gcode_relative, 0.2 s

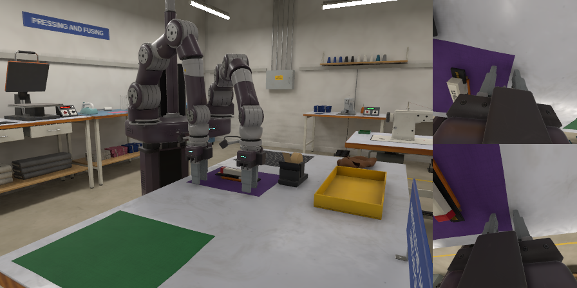R 343 -120 880, -2 2 -100, 38 -92 -3, 36. L 519 -44 884, -2 2 -100, 38 -92 -2, 36. Base. Camera 1190 -677 1195, -79 59 -19, 60 80 0

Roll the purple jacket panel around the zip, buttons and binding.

T1 G91 G1 X-0.6 Y0.6 Z-8.0
T2 G91 G1 X-0.6 Y-0.1 Z-8.1
